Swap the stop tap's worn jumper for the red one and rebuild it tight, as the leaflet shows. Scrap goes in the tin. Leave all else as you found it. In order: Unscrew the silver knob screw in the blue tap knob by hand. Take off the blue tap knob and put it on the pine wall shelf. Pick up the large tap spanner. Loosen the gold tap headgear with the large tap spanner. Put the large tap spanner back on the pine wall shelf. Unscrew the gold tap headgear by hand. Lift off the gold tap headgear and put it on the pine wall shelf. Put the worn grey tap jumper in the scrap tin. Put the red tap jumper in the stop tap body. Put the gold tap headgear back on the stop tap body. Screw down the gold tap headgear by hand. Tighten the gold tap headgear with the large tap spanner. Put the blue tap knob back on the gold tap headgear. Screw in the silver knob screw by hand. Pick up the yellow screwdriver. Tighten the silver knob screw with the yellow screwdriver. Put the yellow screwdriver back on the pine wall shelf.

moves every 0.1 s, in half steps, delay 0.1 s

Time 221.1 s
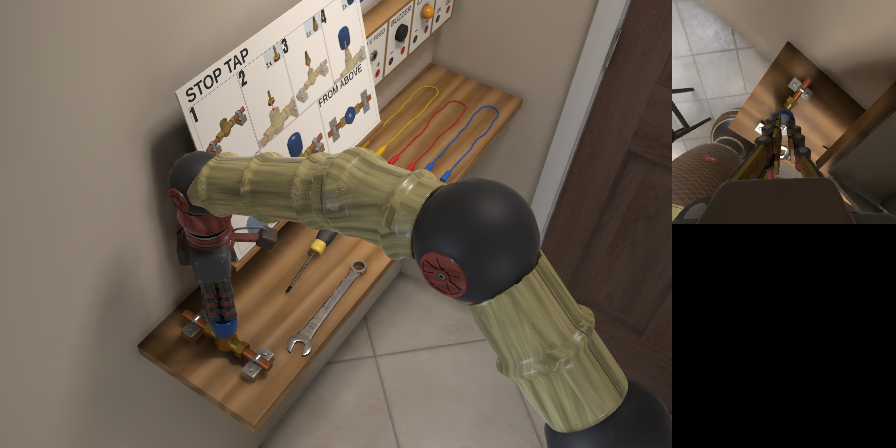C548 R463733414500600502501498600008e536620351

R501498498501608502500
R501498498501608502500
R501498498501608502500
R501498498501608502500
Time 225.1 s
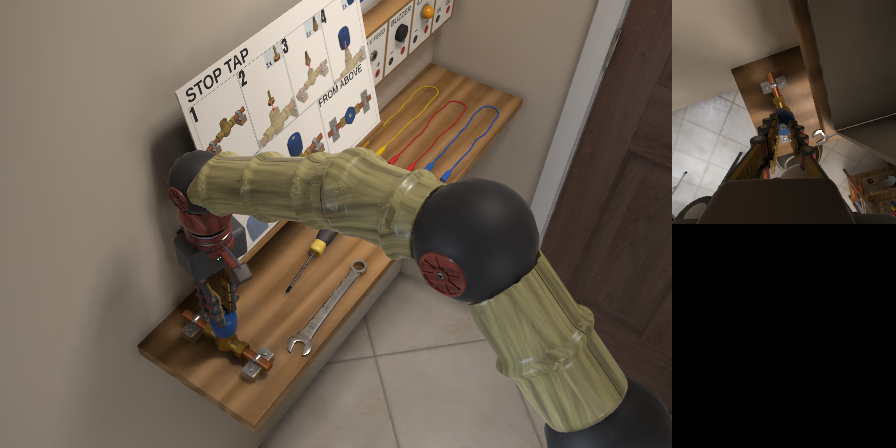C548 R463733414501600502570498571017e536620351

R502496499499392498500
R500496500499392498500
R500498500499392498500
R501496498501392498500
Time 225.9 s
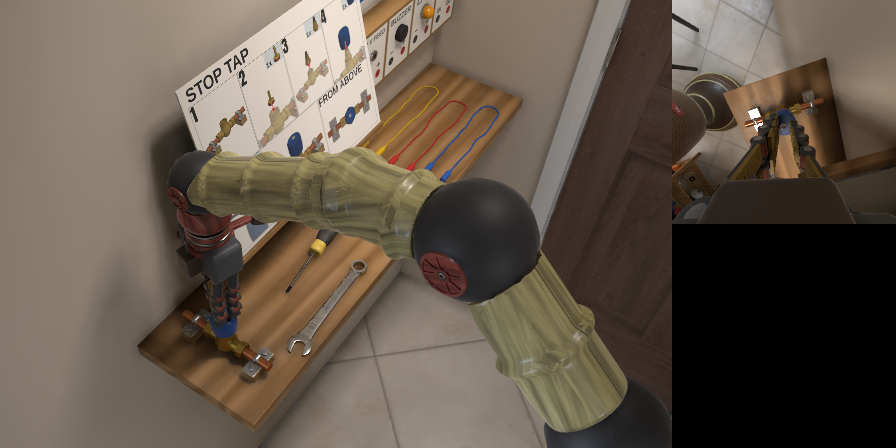C548 R463733414500600502423499564017e536620351

R501498498500474500500
R501496498
hold
hold
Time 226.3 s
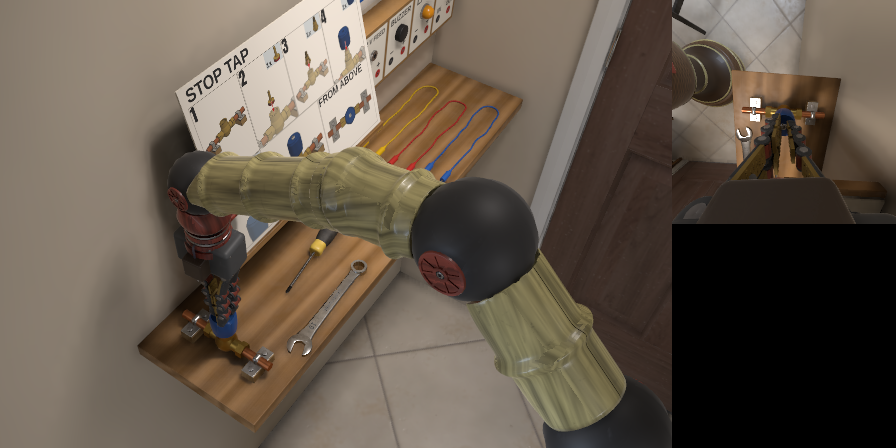C548 R462733414500600502412499547009e536620351

R502496499500508500500
R502496499500544500500
R502496499501584502500
R504496499501604502500
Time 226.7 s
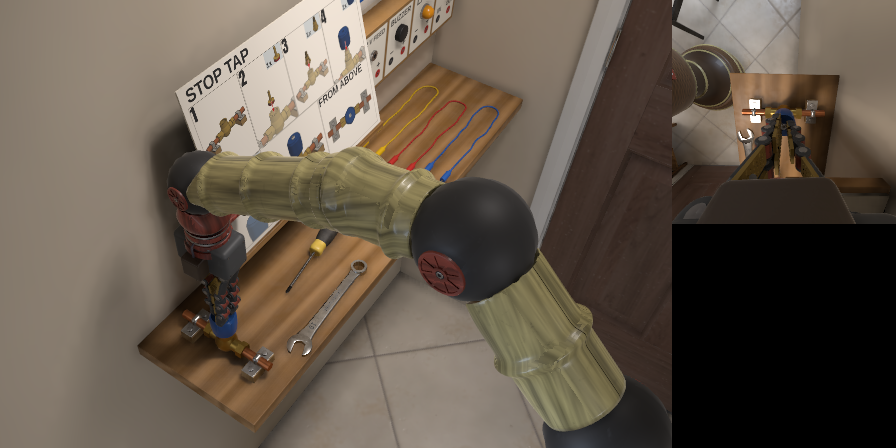C548 R462733414501600501419500558008e535620351

R504496499501608502500
R502496499501608502500
R501496498501608502500
R501496498501608502500
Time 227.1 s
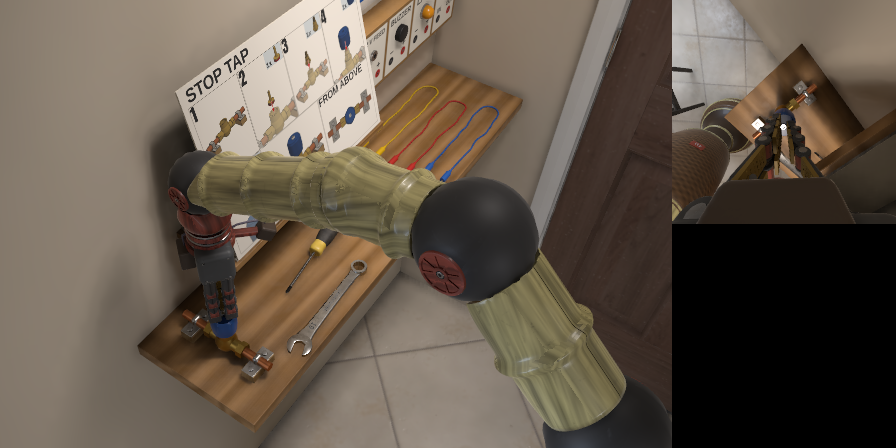C548 R463733414500600502491498600008e536620351

R501496498501608502500
R501496498501608502500
R501496498501608502500
R501496498499608502500
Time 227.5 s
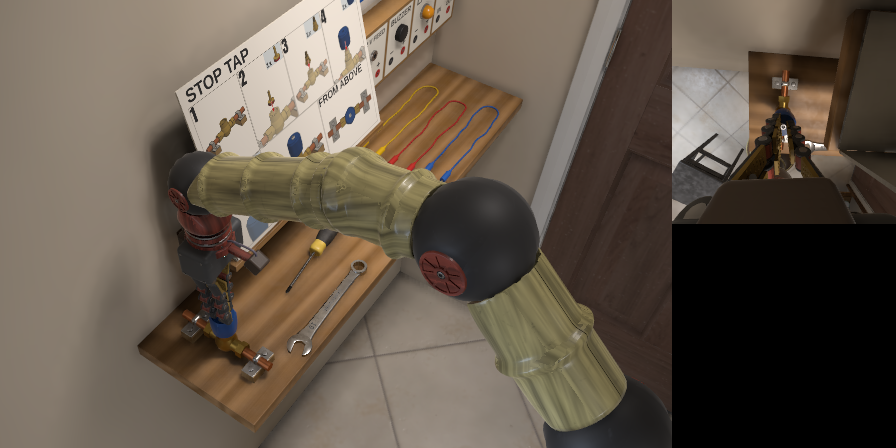C548 R463733414501600502556498583008e536620351

R501496498499608502500
R501496498501608502500
R501496498501608502500
R501496498501608504500
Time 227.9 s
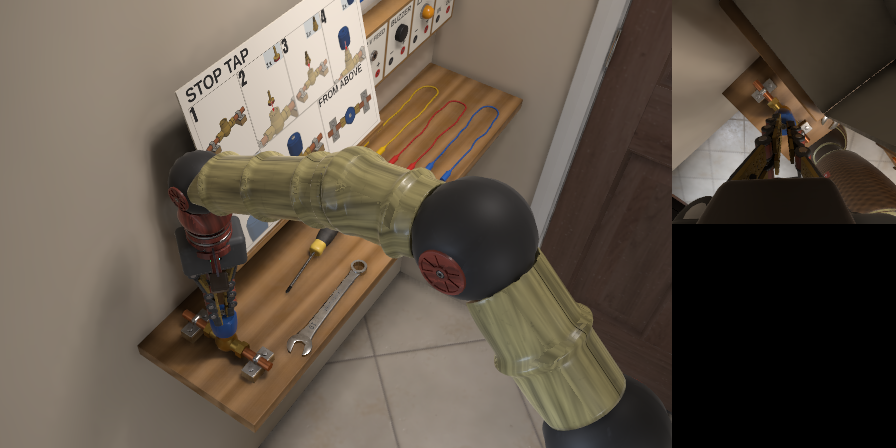C548 R463733414501600501598499520008e535620351

R501496498501608504500
R501496498501608502500
R499496498501608502500
R499496498501608502500
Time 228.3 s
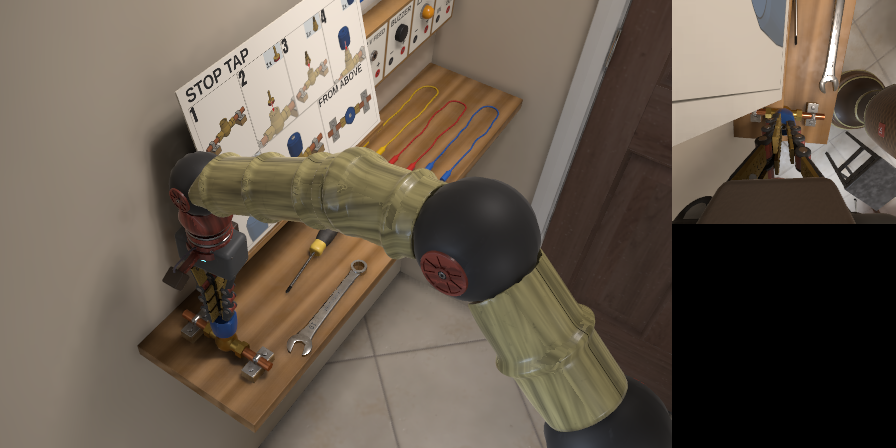C548 R463733414500600502583501445008e536620351

R501496498501608502500
R502498499501608502500
R502498499501608502500
R502498499501608502500
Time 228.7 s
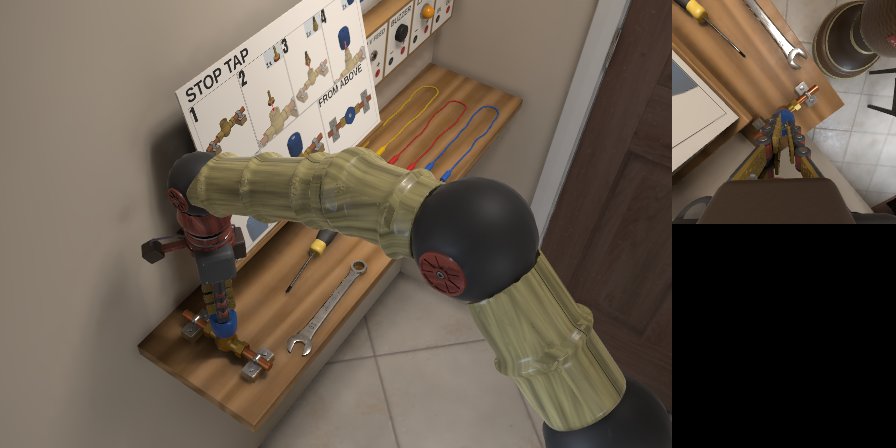C548 R463733414501600502511501401008e535620351

R502498499501600502509
R502498499501564502500
R502498499501526502500
hold
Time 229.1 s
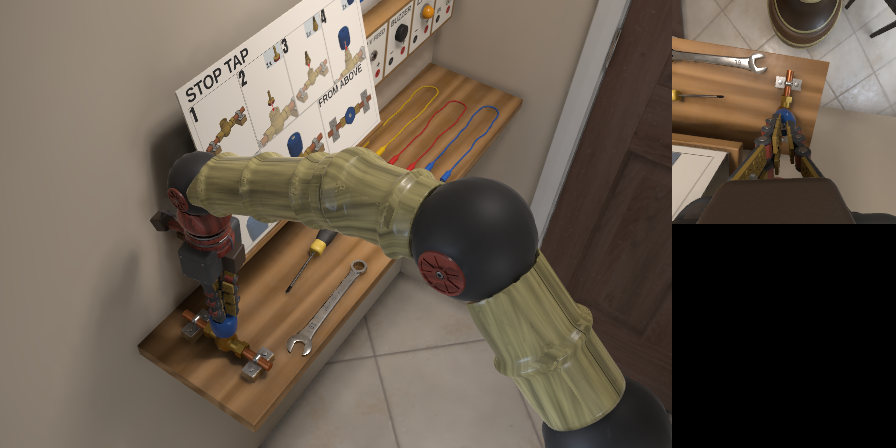C548 R463733414500600501455501411008e536620351

hold
hold
hold
hold
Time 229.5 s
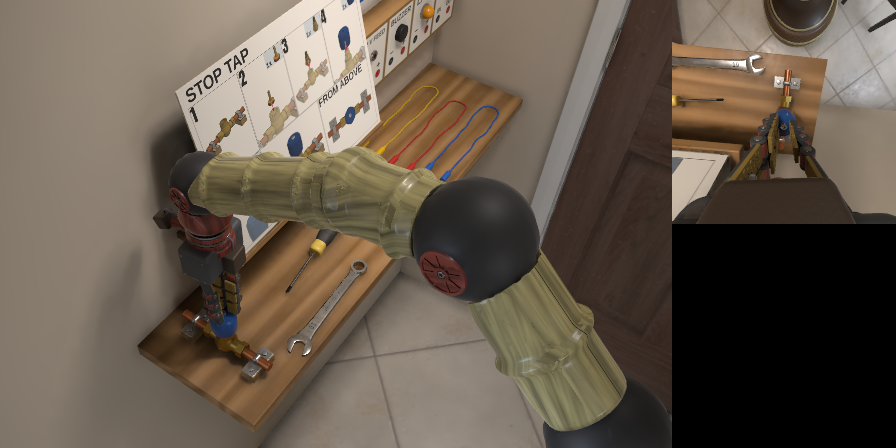C548 R463734414500600501454501411017e536620351

hold
hold
R501498498
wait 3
R501496498501456498500
R501496498501412498500
R501496498499394498500
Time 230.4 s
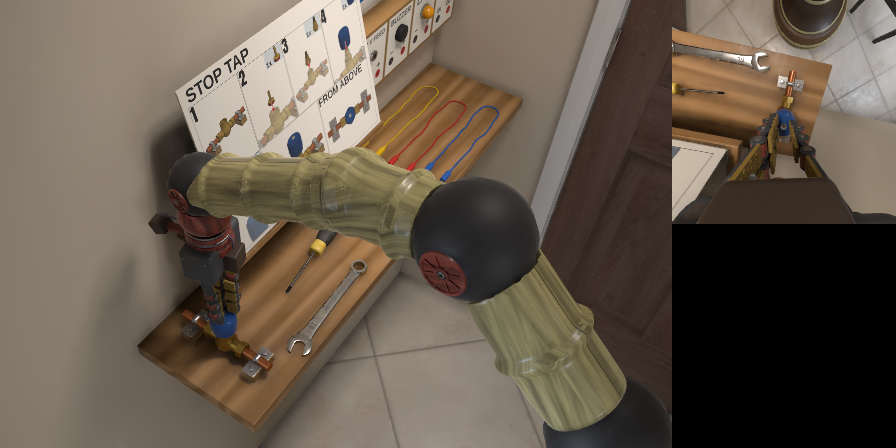C548 R462733414501600502474502404017e536620351

R502496499499394498500
R502496499499392498500
R502496499499392498500
R504496499499392498500
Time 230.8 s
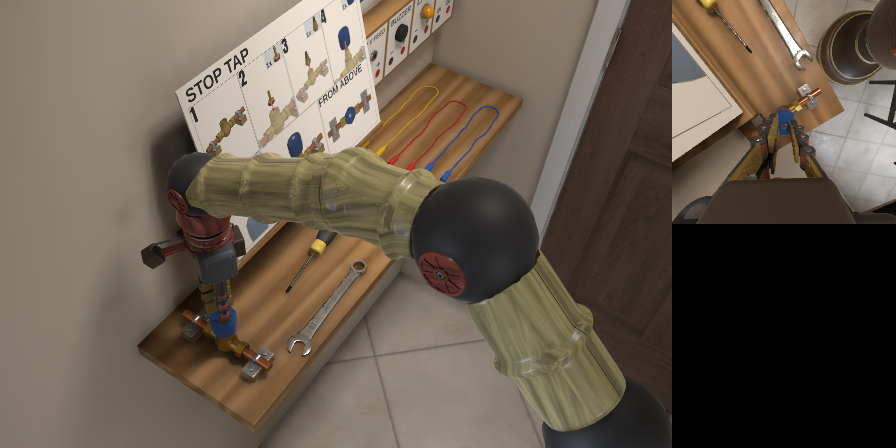C548 R462733414501600502557501418017e535620351

R504496499499392498500
R502496499499392498500
R502496499499392498500
R502498499499392498500
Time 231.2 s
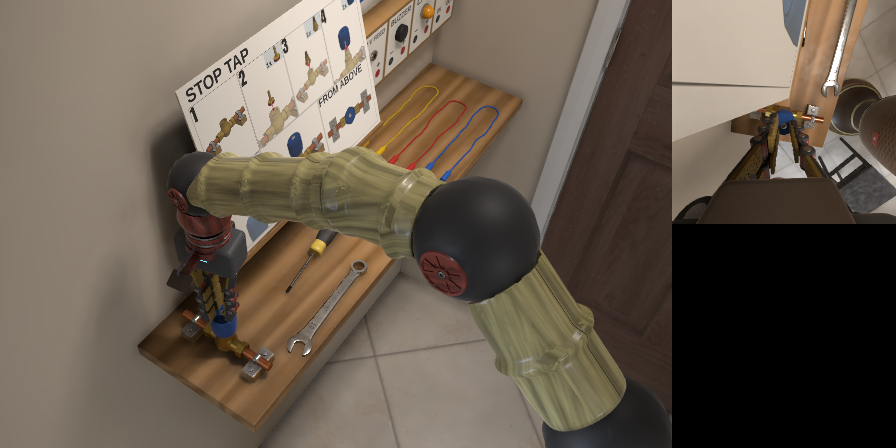C548 R463733414500600502596500472017e536620351

R502498499499392498500
R502496499499392498500
R502496499499392498500
R502496499499392498500
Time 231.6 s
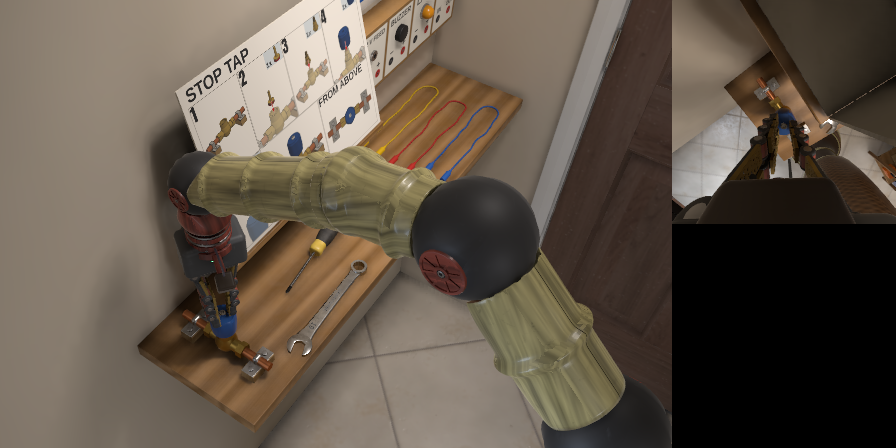C548 R463733414500600502588499548017e536619351

R501498498499392498500
R499498498499392498500
R502496499499392498500
R502496499499392498500
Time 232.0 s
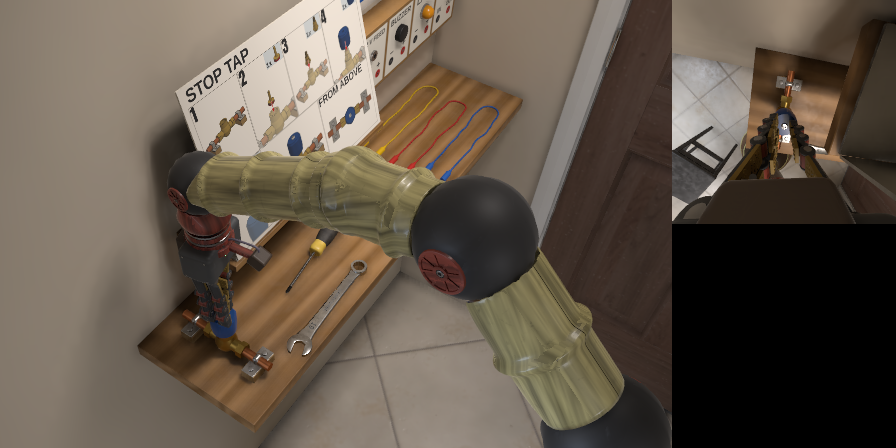C548 R462733414501600501529498596017e535620351

R502496499500392500500
R501498498500392500500
R501498498499392498500
R499498498501392498500
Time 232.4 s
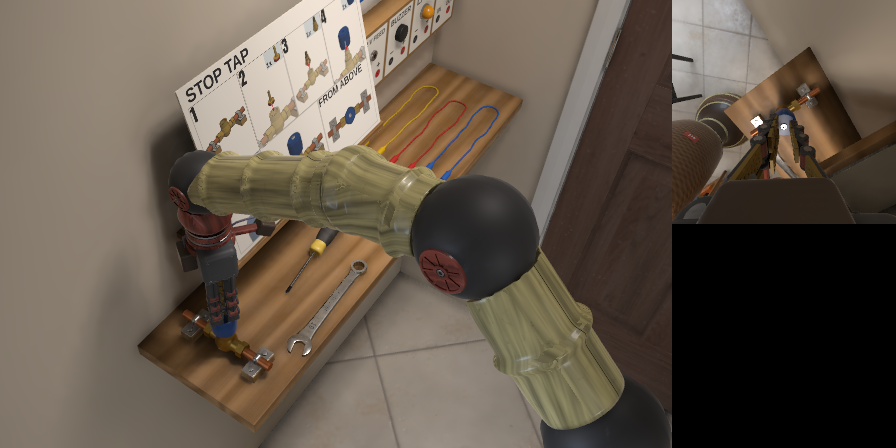C548 R463733414500600501453499588017e536619351

R500496500499400498491
R502496499500436500500
R502496499500474500500
Re499516498
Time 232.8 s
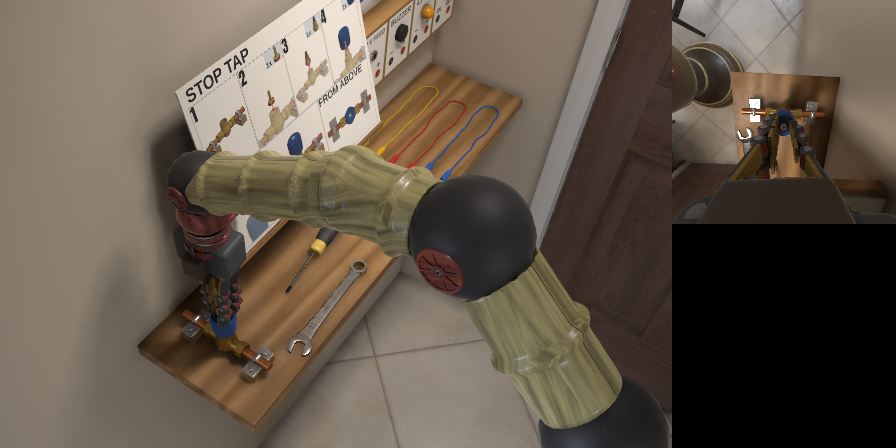C548 R462733414500600501412500548017e535620352

hold
R501498498
R501498498500508500500
R501498498501544502500
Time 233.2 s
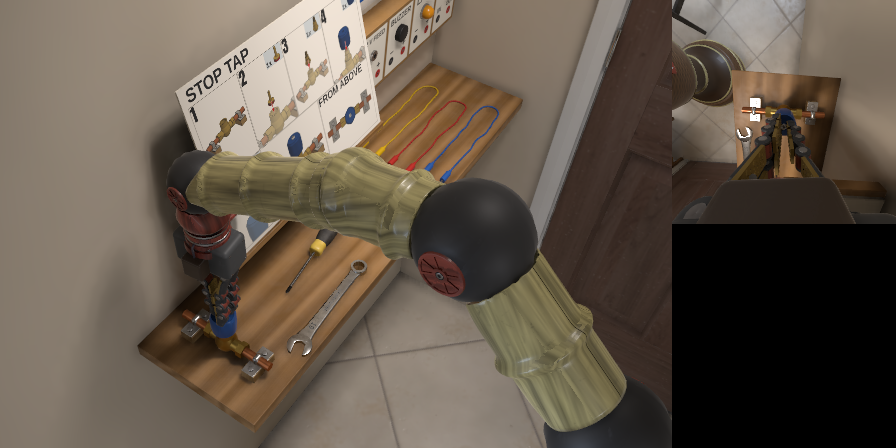C548 R462733414501600501413500549008e535620351

R501498498501584502500
R501498498501604502500
R501498498501608502500
R501498498501608502500
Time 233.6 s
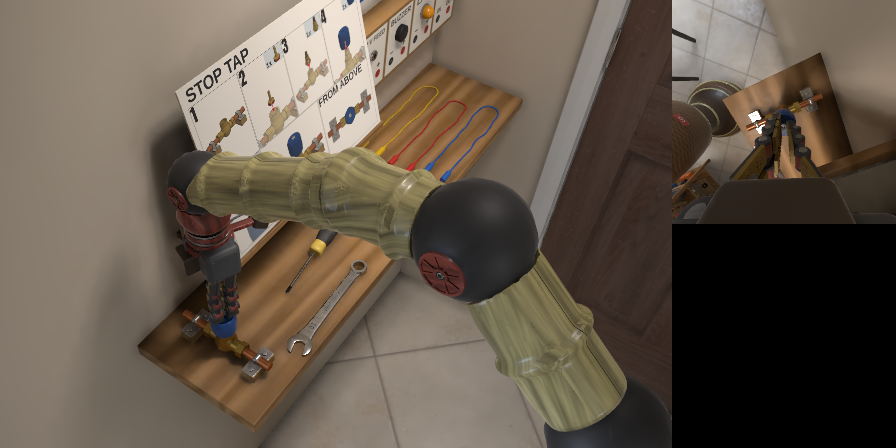C548 R462733414501600502463499593008e535620351

R501498498501608502500
R501498498499608502500
R501498498499608504500
R501498498501608504500
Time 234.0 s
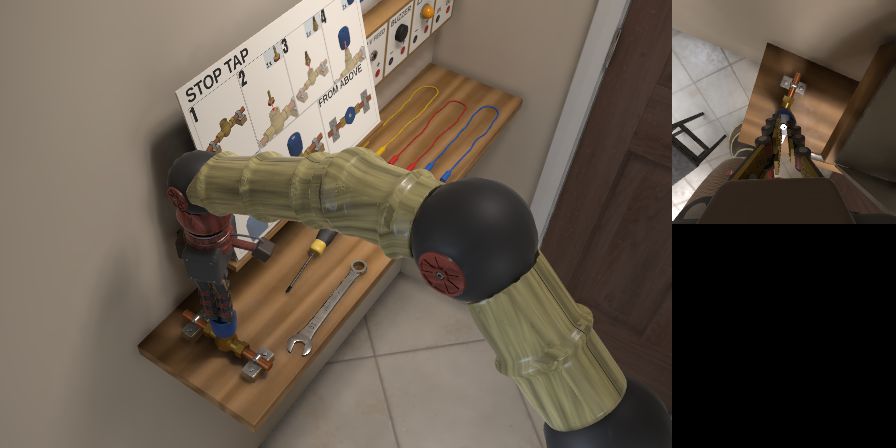C548 R463733414500600501539499592008e536620351

R501498496501608502500
R501498496501608502500
R501498496501608502500
R501498496501608502500
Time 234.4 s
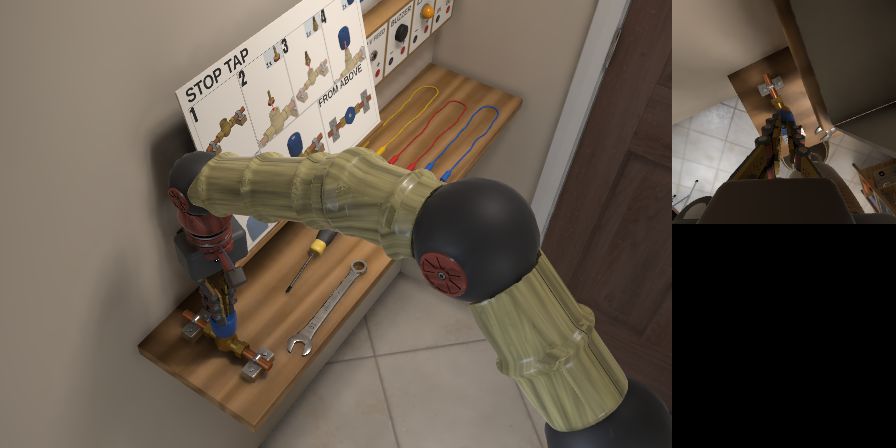C548 R463733414501600502588499547008e536620351

R501498496499608502500
R501498496499608504500
R499498498501608504500
R499498498501608502500
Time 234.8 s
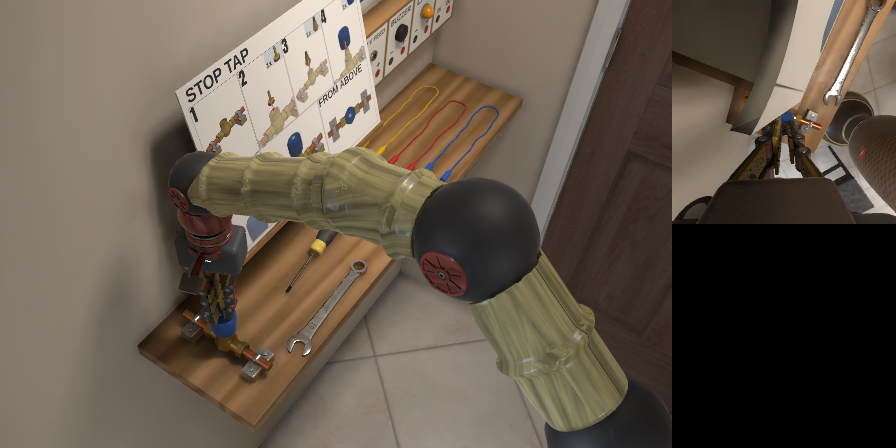C548 R463733414500600502596500471008e536620351

R499498498501608502500
R499498498501608504500
R499498498501608504500
R499498498501608502500
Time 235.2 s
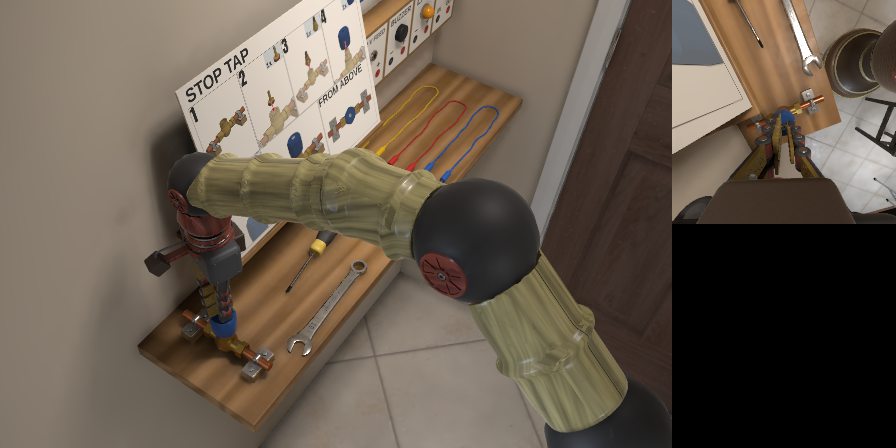C548 R463733414500600502539502408008e536620351

R499498498501608502500
R499498498501608504500
R499498498501600504509
R501498498501564502500
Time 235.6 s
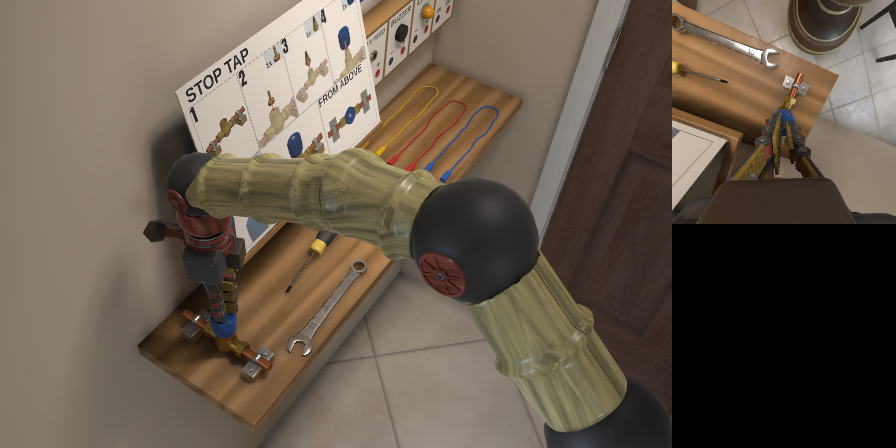C548 R462734414501600502465502406008e535620351

R501498498500526500500
hold
hold
hold
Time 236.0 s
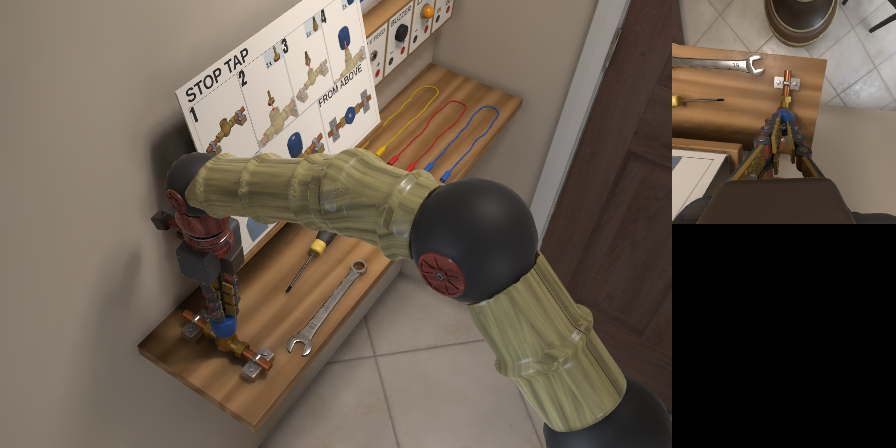C548 R462734414501600502454502411016e535620351

hold
hold
R502498501500456500500
R502496501500412500500
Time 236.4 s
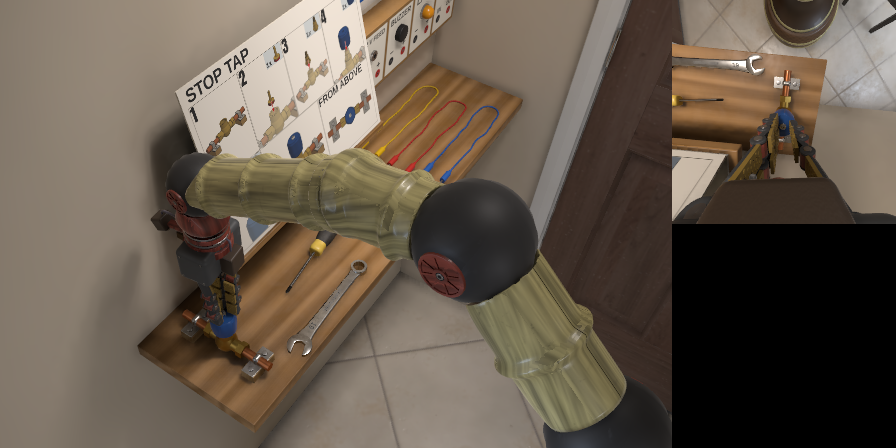C548 R462734414501600502457502410017e535620351

R504496501500394500500
R504496499499392498500
R502496499499392498500
R502496499499392498500
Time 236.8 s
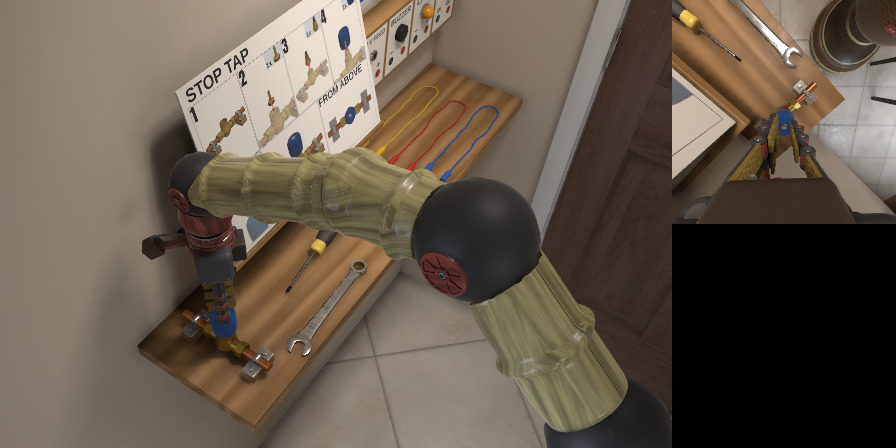C548 R463733414500600502531502405017e536620351

R502496499499392498500
R504496499499392498500
R502496499499392498500
R502498499499392498500
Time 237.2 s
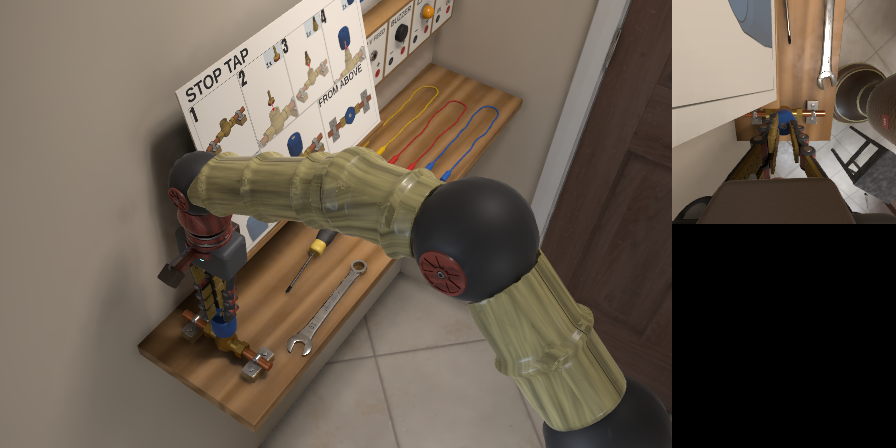C548 R463733414500600502593500463017e536620351

R502498499499392498500
R502498499499392498500
R502496499499392498500
R501496498499392498500
